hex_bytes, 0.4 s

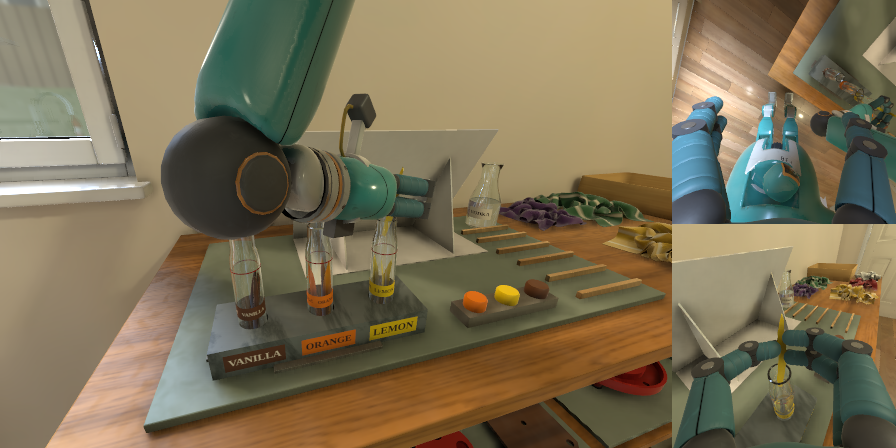R 81 87 338, 62 23 75, 77 0 -64, 1, tips 0 -12 129, 12 7 130, -12 7 130. L -222 -134 154, -1 100 0, 70 0 72, 126, tips 0 75 145, 12 -74 147, -12 -74 147. Base. Head -46 21. Camera 294, 0 36 93, 100 0 0

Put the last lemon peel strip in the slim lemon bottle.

7DC7FF80C800800800F5B8007CA81A80082F815800835811800800800800800800000800800800800800800800800800800800800800800
